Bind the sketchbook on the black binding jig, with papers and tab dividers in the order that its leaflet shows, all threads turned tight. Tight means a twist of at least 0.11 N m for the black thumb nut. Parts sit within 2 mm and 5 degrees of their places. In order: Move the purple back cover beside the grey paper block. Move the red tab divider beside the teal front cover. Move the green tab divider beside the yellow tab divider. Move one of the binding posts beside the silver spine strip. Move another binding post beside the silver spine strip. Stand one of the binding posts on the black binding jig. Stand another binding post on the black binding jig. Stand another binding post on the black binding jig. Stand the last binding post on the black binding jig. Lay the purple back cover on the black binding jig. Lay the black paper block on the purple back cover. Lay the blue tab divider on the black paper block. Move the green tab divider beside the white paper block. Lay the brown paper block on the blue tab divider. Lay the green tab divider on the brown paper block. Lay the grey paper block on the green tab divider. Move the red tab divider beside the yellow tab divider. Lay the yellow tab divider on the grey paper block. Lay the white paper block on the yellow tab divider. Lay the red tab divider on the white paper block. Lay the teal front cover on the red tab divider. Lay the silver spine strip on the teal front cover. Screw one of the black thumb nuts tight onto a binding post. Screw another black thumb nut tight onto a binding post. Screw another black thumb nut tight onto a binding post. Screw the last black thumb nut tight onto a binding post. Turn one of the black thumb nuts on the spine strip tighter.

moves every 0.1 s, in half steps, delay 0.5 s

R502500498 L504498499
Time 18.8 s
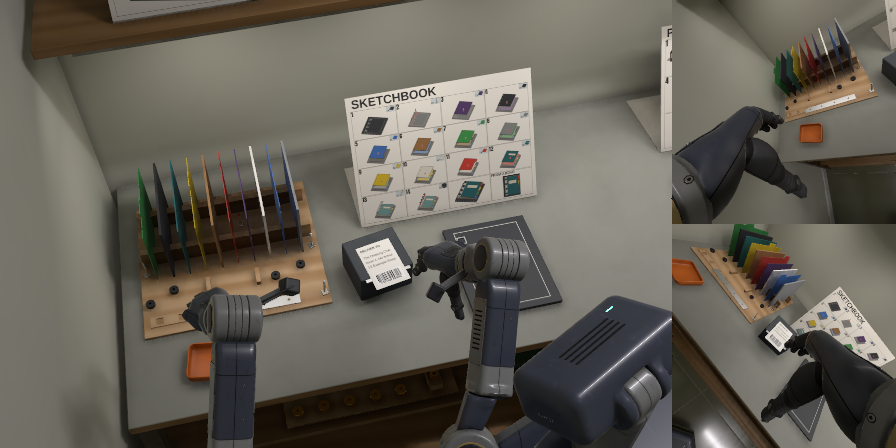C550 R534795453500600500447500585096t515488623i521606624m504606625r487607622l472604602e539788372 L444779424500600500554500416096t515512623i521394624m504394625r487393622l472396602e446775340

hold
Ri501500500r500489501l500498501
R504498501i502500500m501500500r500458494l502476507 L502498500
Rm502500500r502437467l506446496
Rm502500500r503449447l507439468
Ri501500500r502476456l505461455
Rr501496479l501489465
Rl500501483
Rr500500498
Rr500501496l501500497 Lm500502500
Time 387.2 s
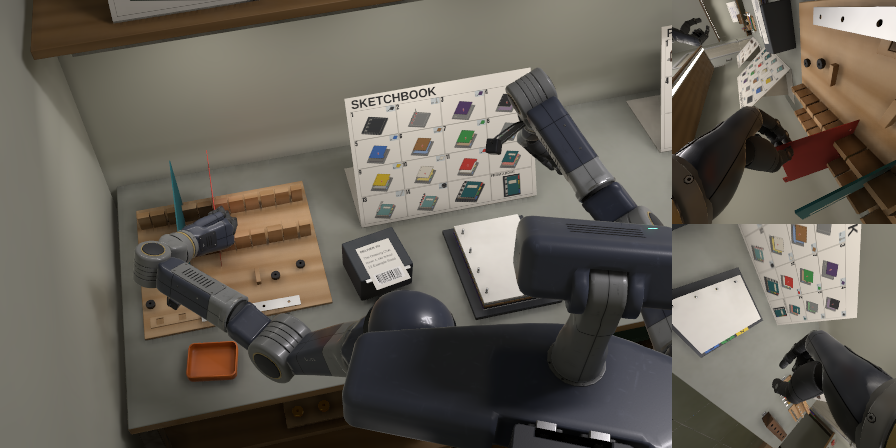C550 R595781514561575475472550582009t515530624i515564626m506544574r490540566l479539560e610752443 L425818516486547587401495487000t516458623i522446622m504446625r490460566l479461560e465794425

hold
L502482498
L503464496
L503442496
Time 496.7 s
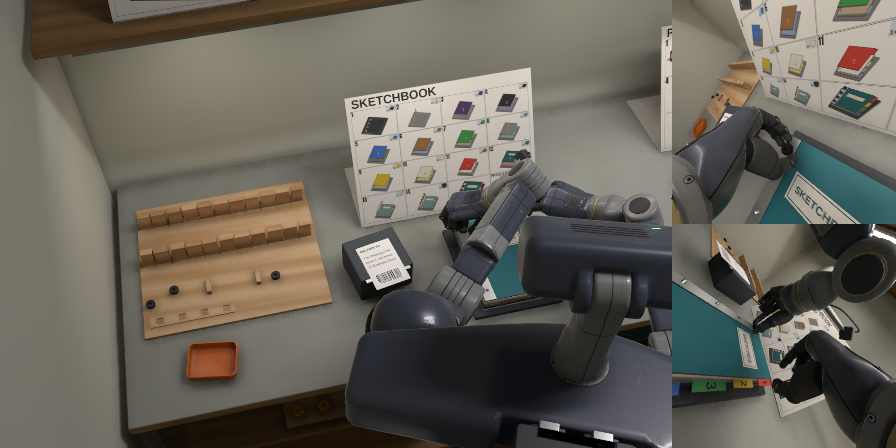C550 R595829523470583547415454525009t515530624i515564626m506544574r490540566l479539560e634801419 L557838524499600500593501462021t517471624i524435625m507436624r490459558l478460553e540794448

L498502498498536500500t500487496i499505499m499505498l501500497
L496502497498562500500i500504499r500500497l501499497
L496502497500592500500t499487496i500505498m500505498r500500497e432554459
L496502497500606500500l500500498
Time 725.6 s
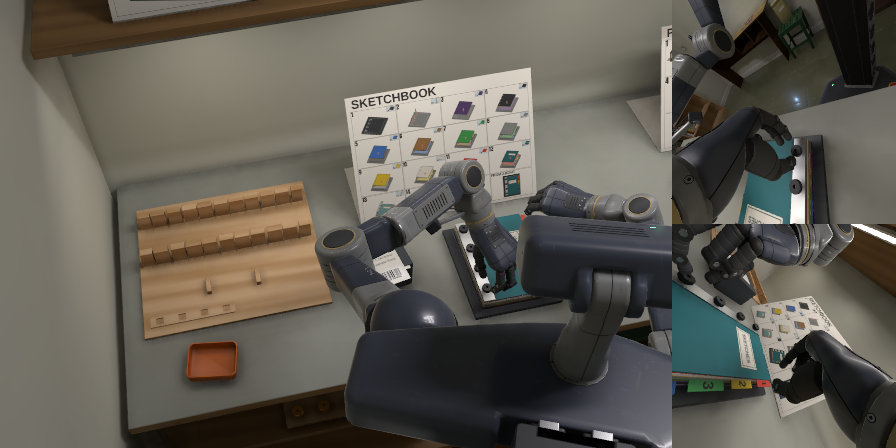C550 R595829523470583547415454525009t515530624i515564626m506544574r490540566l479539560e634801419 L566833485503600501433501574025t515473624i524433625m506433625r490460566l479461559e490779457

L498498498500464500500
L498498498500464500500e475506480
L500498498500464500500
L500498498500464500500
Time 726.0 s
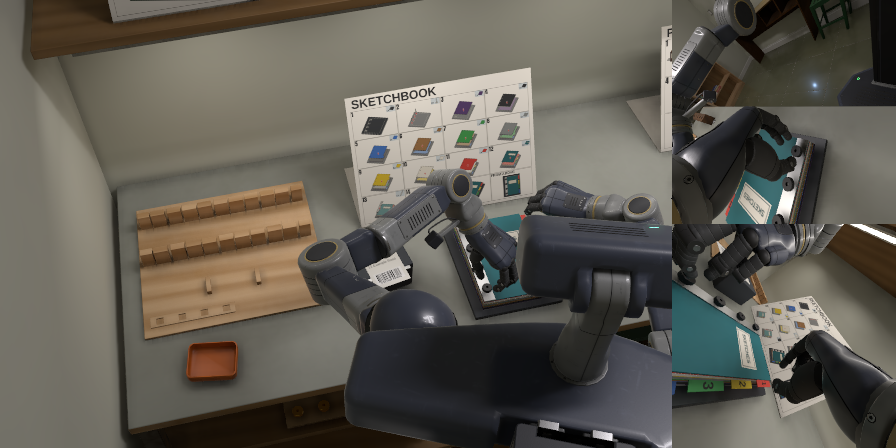C550 R595829523470583547415454525009t515530624i515564626m506544574r490540566l479539560e634801419 L566833485503600502415502553025t515473624i524433625m506433625r490460566l479461559e484781452

L501500496500464500500
L501500496500464500500
L500500498500464500500e482502485
L498500498500464500500
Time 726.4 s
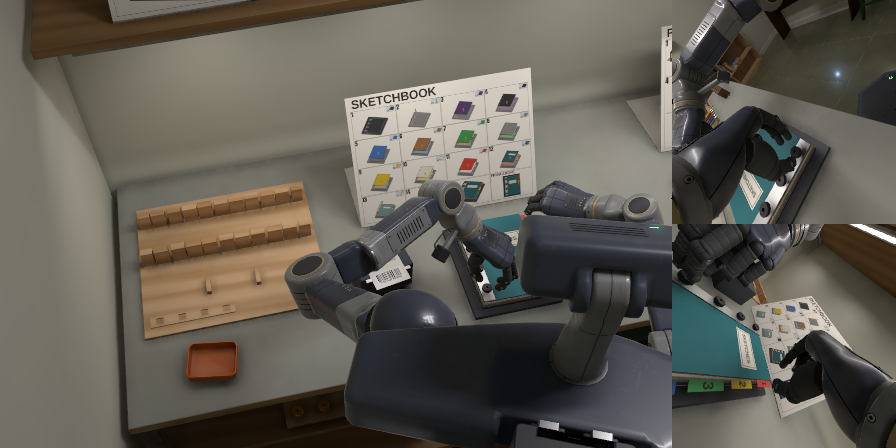C550 R595829523470583547415454525009t515530624i515564626m506544574r490540566l479539560e634801419 L565833485503600502404502528025t515473624i524433625m506433625r490460566l479461559e478783448

L499498496500464500500
L501498496500464500500
L501500496500464500500
L502500498500464500500
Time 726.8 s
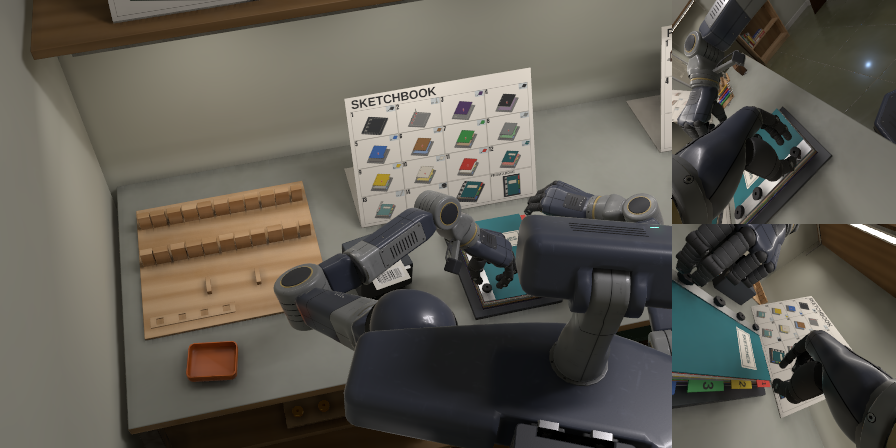C550 R595829523470583547415454525009t515530624i515564626m506544574r490540566l479539560e634801419 L565833485502600502400502500025t515473624i524433625m506433625r490460566l479461559e474785443

L500498498500464500500e499508494
L501498496500464500500
L500498498500462500500
L500500498498462500500
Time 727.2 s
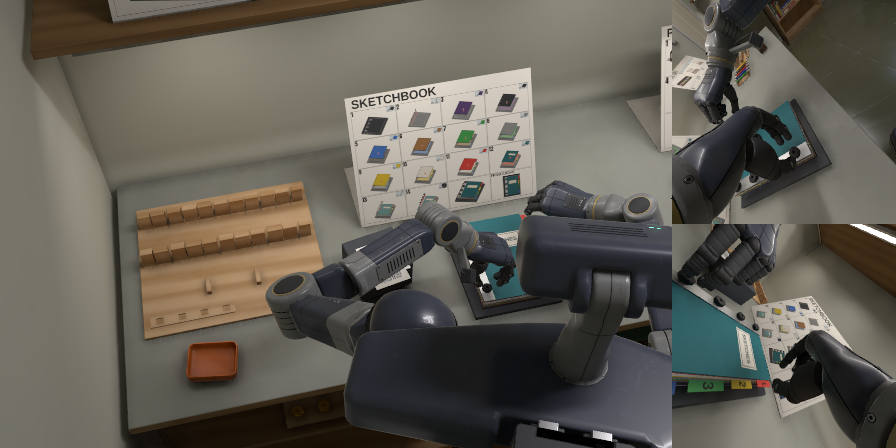C550 R595829523470583547415455525009t515530624i515564626m506544574r490540566l479539560e634801419 L565833485501600503404502473025t515473624i524433625m506433625r490460566l479461559e471787440

L501500496500464500500
L501498496500464500500
L500498498500464500500
L500498498500464500500e524518500
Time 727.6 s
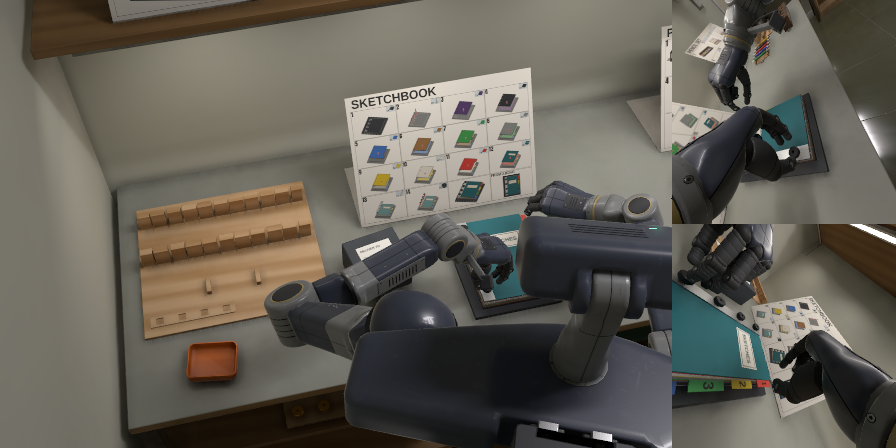C550 R595829523470583547415455525009t515530624i515564626m506544574r490540566l479539560e634801419 L565833485501600503415502447025t515473624i524433625m506433625r490460566l479461559e472790437

L500500498500464502500
L501500496500464502500
L501500496500464500500
L500500498500464500500
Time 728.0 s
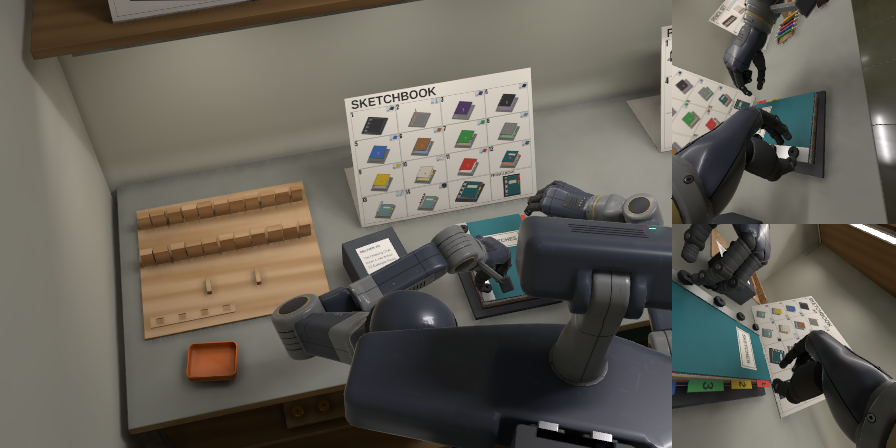C550 R595829523470583547415455525009t515530624i515564626m506544574r490540566l479539560e634801419 L565833485501600502433502426025t515473624i524433625m506433625r490460566l479461559e476796435

L500500498500464500500
L500498498500464500500e533510511
L501500496498464502500
L500500498500464502500
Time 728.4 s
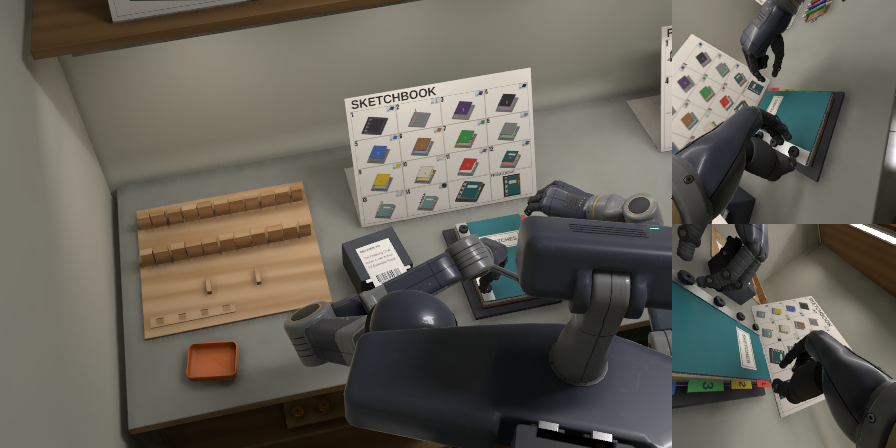C550 R595829523470583547415455525009t515530624i515564626m506544574r490540566l479539560e634801419 L565833484500600502456502410025t515473624i524433625m506433625r490460566l479461559e481801434

L500500498500464500500
L498498498500464500500
L498498498500464500500
L500500498500466500500e532498515
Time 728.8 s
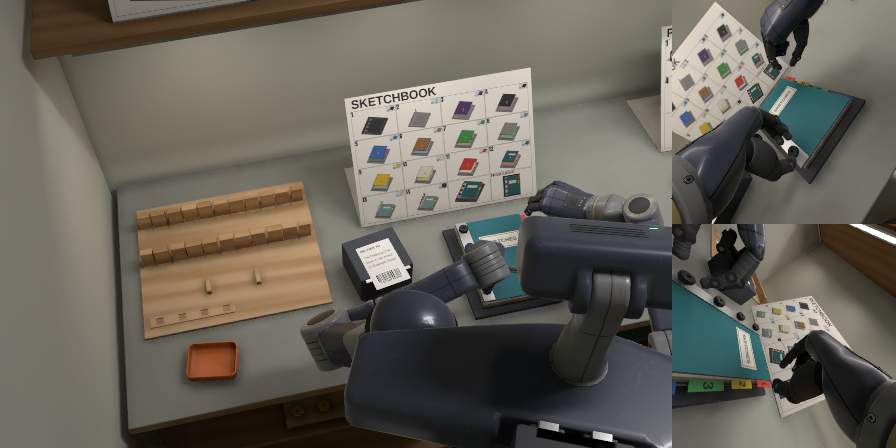C550 R595829523470583547415455525009t515530624i515564626m506544574r490540566l479539560e634801419 L565833484500600501483501402025t515473624i524433625m506433625r490460566l479461559e489804436

L500500498500474500500
L500498498500482502500
L501498496500490502500
L500498498500496500500
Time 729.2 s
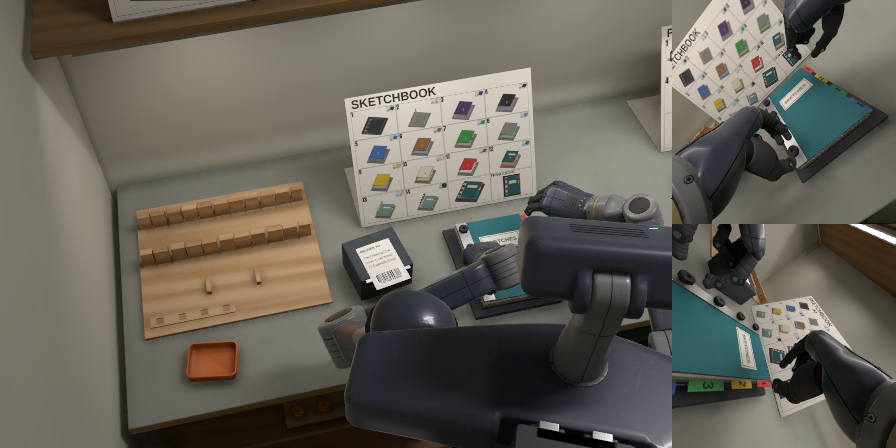C550 R595829523470583547415455525009t515530624i515564626m506544574r490540566l479539560e634801419 L565833484500600501511501401025t515473624i524433625m506433625r490460566l479461559e496806437

hold
hold
hold
L498510498
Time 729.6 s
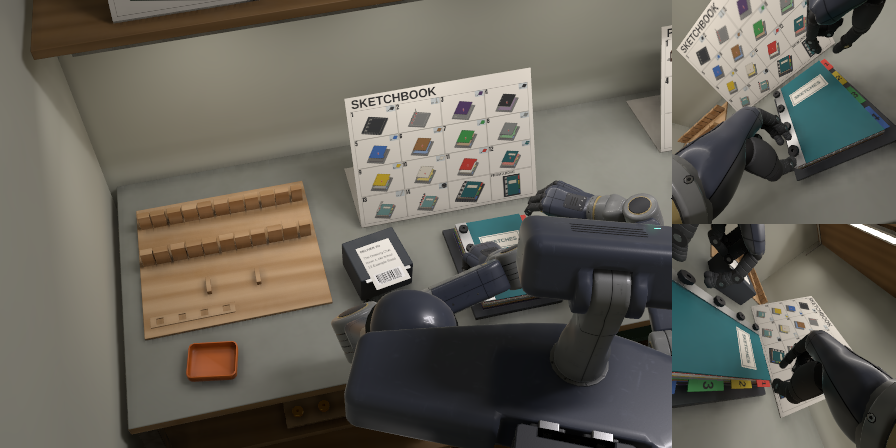C550 R595829523470583547415454525009t515530624i515564626m506544574r490540566l479539560e634801419 L565833484499600500529501404025t515473624i524433625m506433625r490460566l479461559e501806439

L498520498
L500522498
L500518498
L500510498
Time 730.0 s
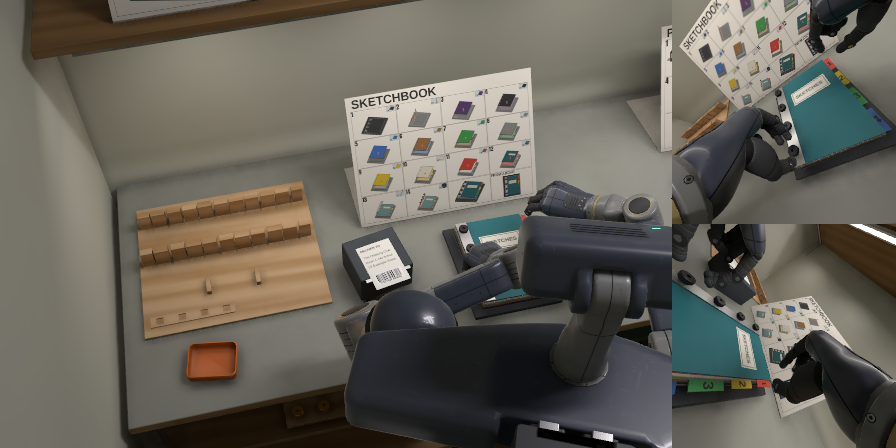C550 R595829523470583547415454525009t515530624i515564626m506544574r490540566l479539560e634801419 L565833484499600500530500404025t515473624i524433625m506433625r490460566l479461559e501806439

L500504498
hold
hold
L498498498500504500500t500496500i500504500m500504500
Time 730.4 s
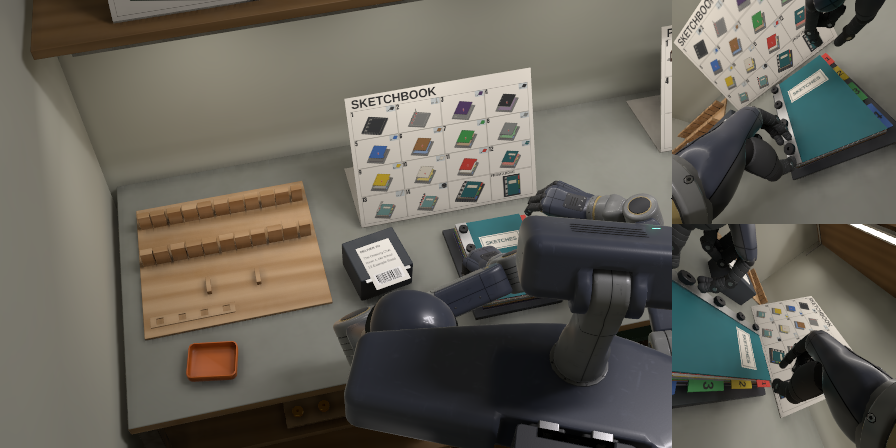C550 R595829523470583547415454525009t515530624i515564626m506544574r490540566l479539560e634801419 L565838484499600500529500404025t515473624i524433625m506433625r490460566l479461559e500807437

L500498498500508500500t500495500i500505500
L500500498500514500500m500505500
L498500498500518500500t500496500i500505500m500505500
L498498498500526500500t500501500i499500500m500499500e474494496
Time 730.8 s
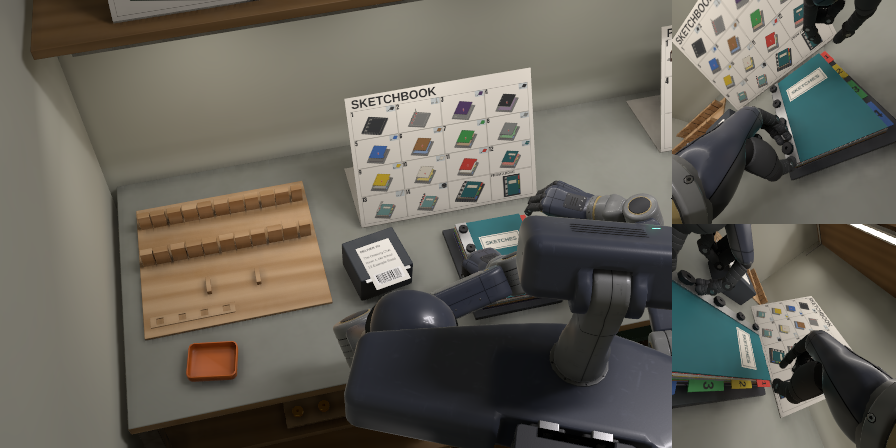C550 R595829523470583547415454525009t515530624i515564626m506544574r490540566l479539560e634801419 L565838484499600500529500404025t515473624i524433625m506433625r490460566l479461559e500807437

L500498498500538500500t500496499i499502499m500501499r500500499
L498500498500562500500t500491497i499504498m500503498r500500497l500500497e439484488
L498500498498588500500t501488496i499506498m500505498l501500497
L498498498498600500500r500500497e415452497
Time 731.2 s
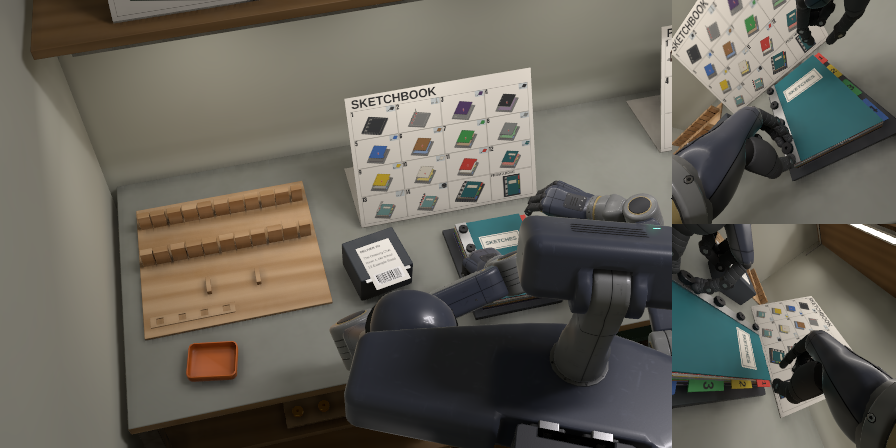C550 R595829523470583547415454525009t515530624i515564626m506544574r490540566l479539560e634801419 L565838484499600500520500402016t515469624i524438625m506438625r490460566l479461559e497807436

L498498498500600498500t500490497i499506498m500505498r500500497l501499498
L498500498498596498500l501500498
L498498498498590500500r500500497l500500498
L498498500498586500500r500500497l500500498
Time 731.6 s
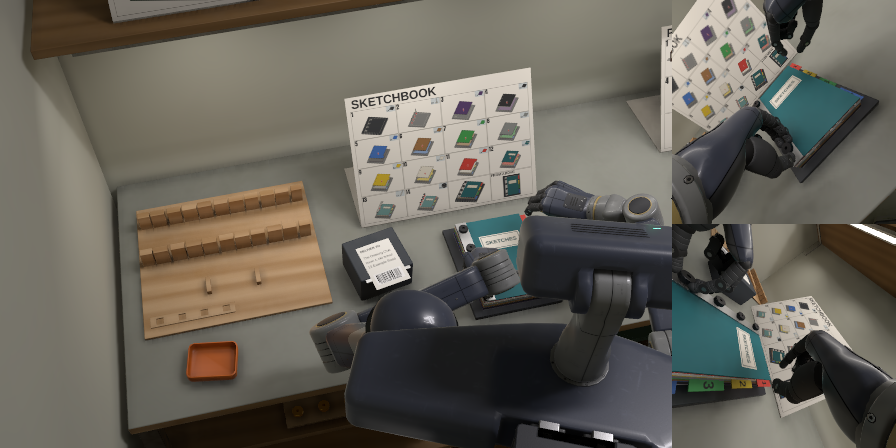C550 R595829523469583547415454525009t515530624i515564626m506544574r490540566l479539560e634801419 L565838484499600500474499403013t516467624i523438625m506439624r490460564l479461557e485804434

L498498500498584498500
L500498500498586498500r500499497l500499498
L500498500498590498500
L502498498498592500500
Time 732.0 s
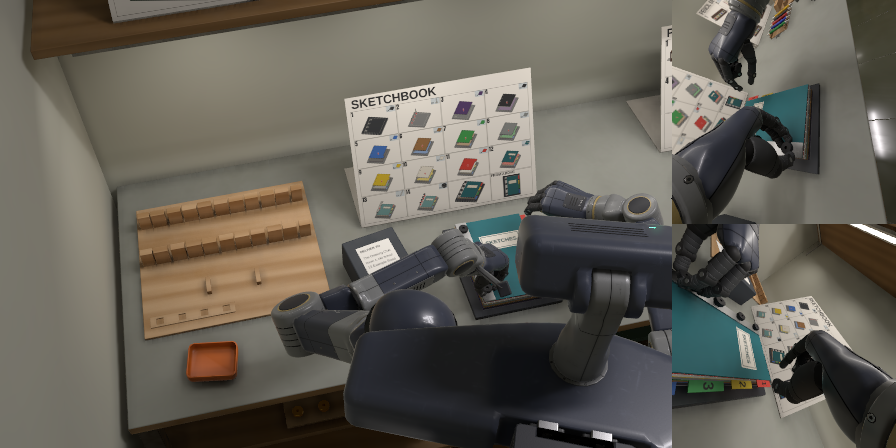C550 R595829523470583547415454525009t515530624i515564626m506544574r490540566l479539560e634801419 L564838484498600500416498445013t516466623i523438625m506439624r490460561l479460555e472789438

L500498498500596500500i499509498m500503499r500499499l500499499
L501498496500602500500t498491498i500509498l500499499e581472562
L499498494498604502500t499490497m500502500r500499499
L497500491497594504500
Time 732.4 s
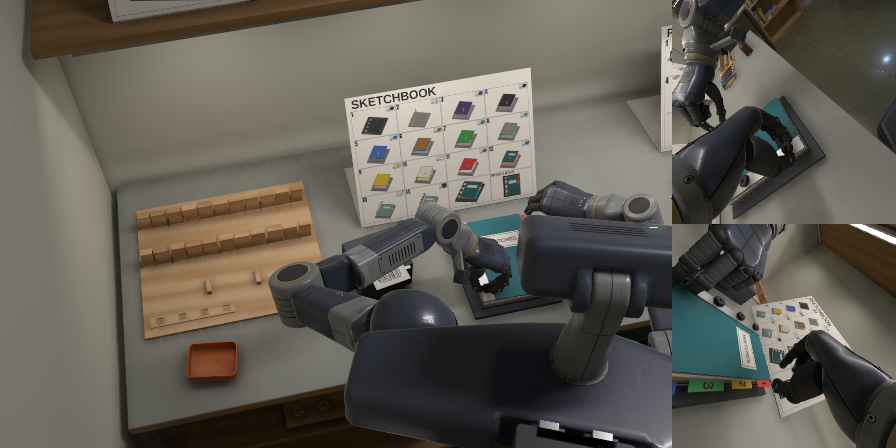C550 R595829523470583547415455525009t515530624i515564626m506544574r490540566l479539560e634801419 L564838485499600500400499507014t516466624i523437625m506439624r490459557l479459552e475782447

L494500489497556504500r499498499
L487498492499520504500t501495499i501510498m500501500
hold
Lt501498500i501508498m500501500
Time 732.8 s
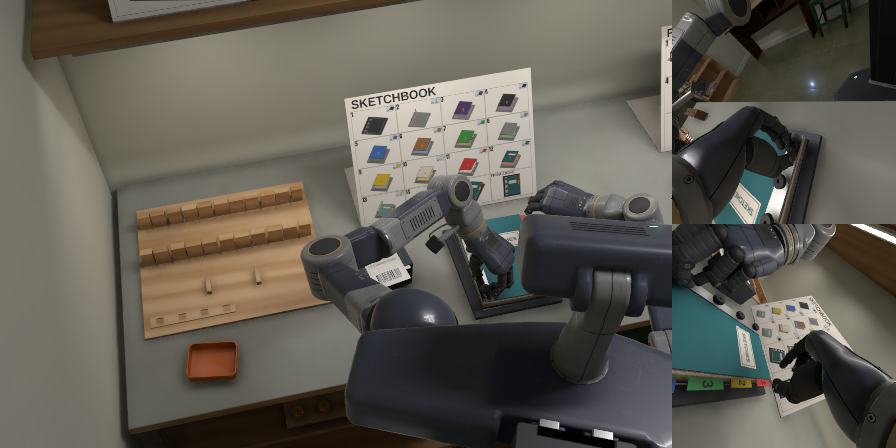C550 R596829523470583547415454525009t515530624i515564626m506544574r490540566l479539560e634801419 L566838486501600501431500572011t515464623i522433626m506442623r490459556l478458551e492777458

Lt500509503i501502500m500497502r500502505l501502504
L488502498r500503510l501503508
L498498498500500500500t499508503l501502508
Li501504499
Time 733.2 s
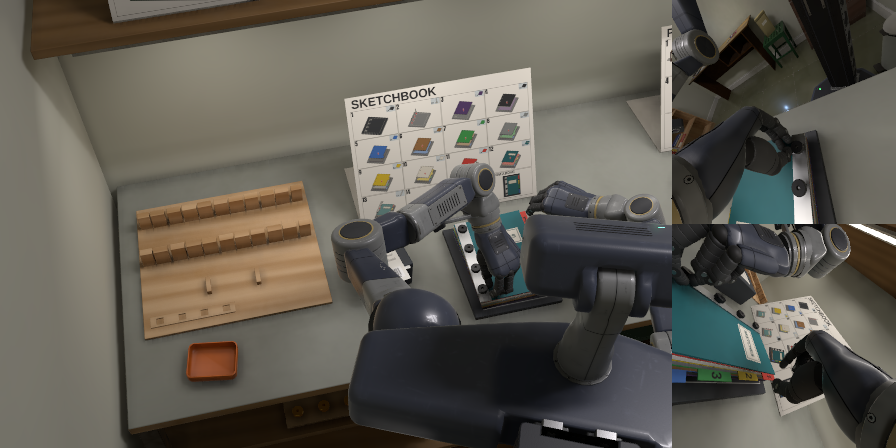C550 R596829523469583547415454525009t515530624i515564626m506544574r490540566l479539560e634801419 L566838485501600500451500587000t515457621i522439626m506444623r490457556l478458551e499776461

L493500495
Li501501499
Lt503499500i501501499
L496502497500498502500t504505499i501495499m500494500
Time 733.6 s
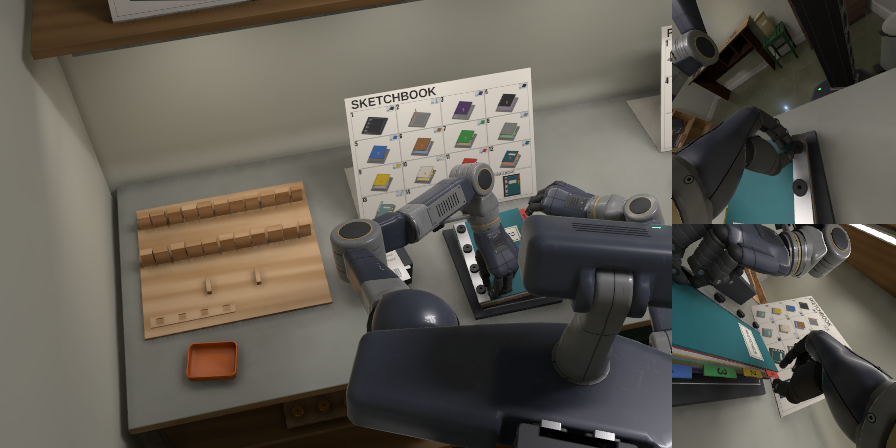C550 R596829523469583547415454525009t515530624i515564626m506544574r490540566l479539560e634801419 L567838485502600500451501587010t515465624i522438626m506441625r490460564l479461558e499776461

L492502497500492502500t504506499i500494499m500493500
L488502496500472500500t504506499i500494500
L492500497500434500500t501503500i500497501m500498500e436520468
L496498497500404500500t499500500i500500501e416526452
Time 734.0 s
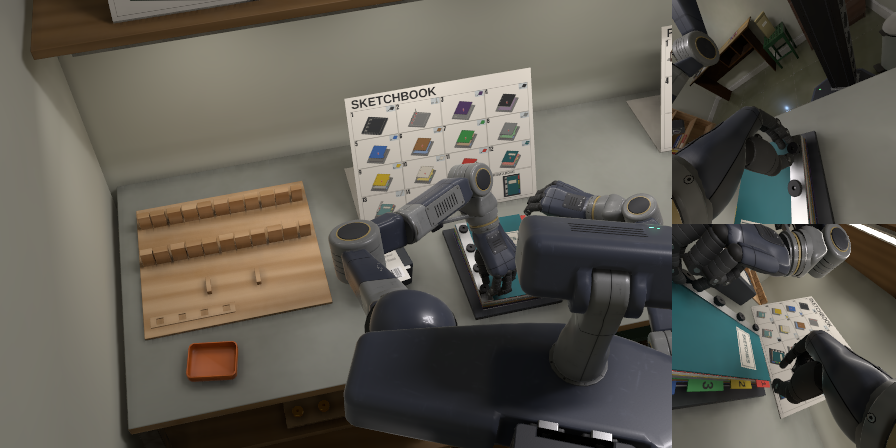C550 R595829523470583547415454525009t515530624i515564626m506544574r490540566l479539560e634801419 L566838485502600500451501587012t513467625i524440625m506441625r490460566l479461560e498776461

L498498498500394500500
L501498496500394500500
L501498496500400500500i499500500e442516446
L501498496500406500500e462528447
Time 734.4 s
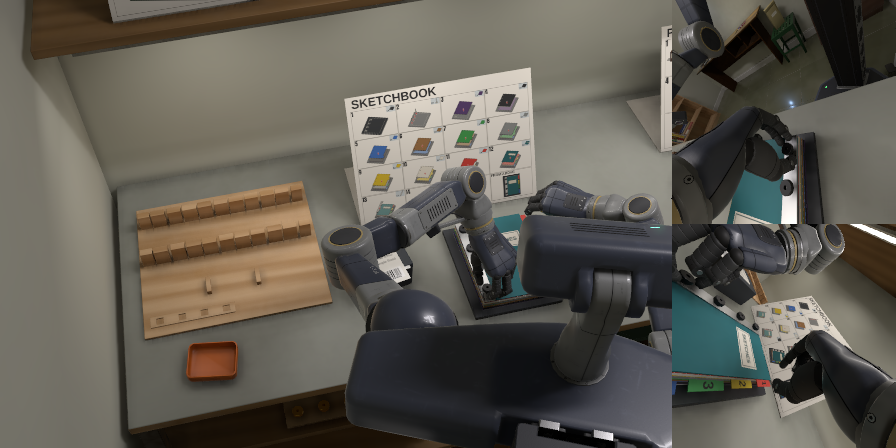C550 R595829523469583547415454525009t515530624i515564626m506544574r490540566l479539560e634801419 L564838485501600500431501572024t517473624i524433625m506434625r490460566l479461560e491778457

L503498496498410500500
L503498496498412498500e499546457
L503500496500410500500
L503500496500406502500
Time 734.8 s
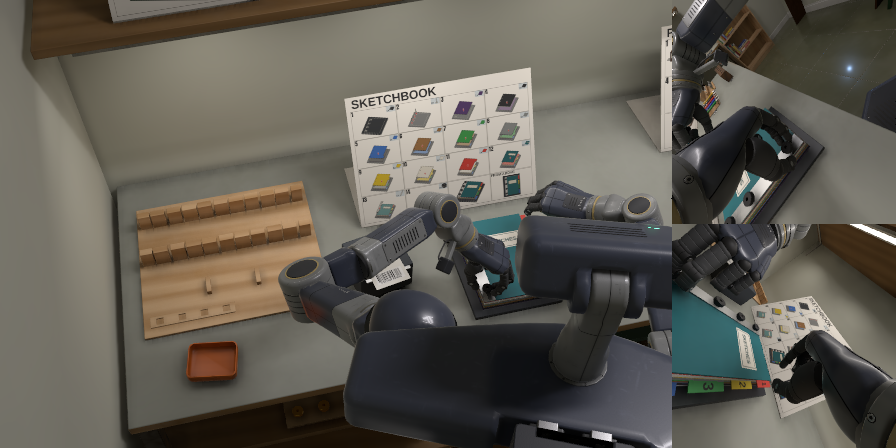C550 R595829523470583547415455525009t515530624i515564626m506544574r490540566l479539560e634801419 L564838485500600500400500502023t516472624i524435626m506434625r490460566l479461560e474784445

L502498500500400502500
L500498500500396502500
L500500498500392502500e592548505
L500504498500390502500
